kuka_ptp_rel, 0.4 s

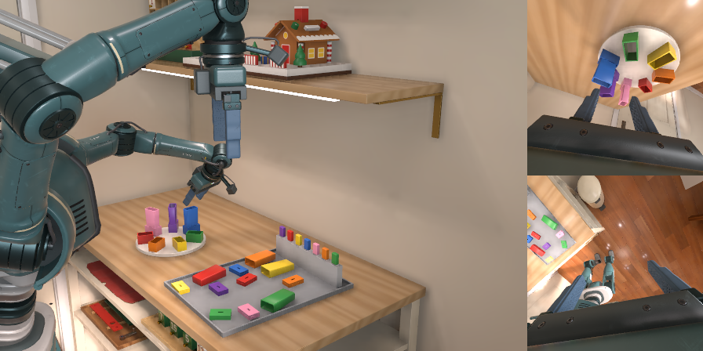R joints -16 144 43 78 -39 110 -153, 388 -284 540, 0 0 -100, 0 -100 0, 110. L joints 91 62 -105 70 -112 105 -41, 423 579 156, -39 50 -78, -75 -66 -5, 54. Torso joints 471. Base. Camera 245 -1128 737, 23 93 -28, 97 -24 -1

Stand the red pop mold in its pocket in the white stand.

L: PTP_REL {A1 -5.36, A2 -5.70, A3 5.45, A4 -1.33, A5 19.29, A6 1.51, A7 36.65}
